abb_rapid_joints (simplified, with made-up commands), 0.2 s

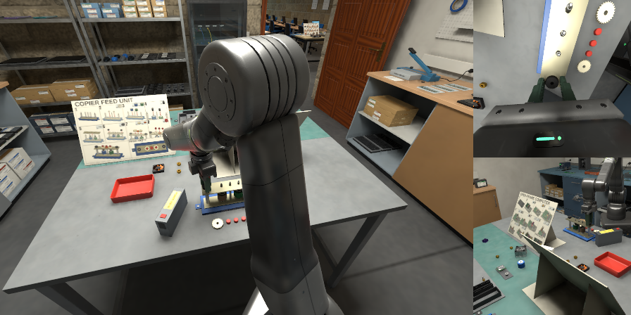R joints -70 30 88 0 62 -82, 282 415 109, -1 0 -100, -47 -88 0, 31. Torso joints 419. Base. Camera -96 48 625, 67 42 -61, 53 -85 0
MoveAbsJ [-69.6,30.1,88.0,0.3,62.0,-82.2], v10, fine, tool0;
g_MoveTo 30.7;
Set_torso [419.2];
Set_base [0.0,0.0,0.0];

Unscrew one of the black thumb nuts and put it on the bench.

MoveAbsJ [-69.6,29.9,88.1,0.4,61.9,-53.3], v10, fine, tool0;
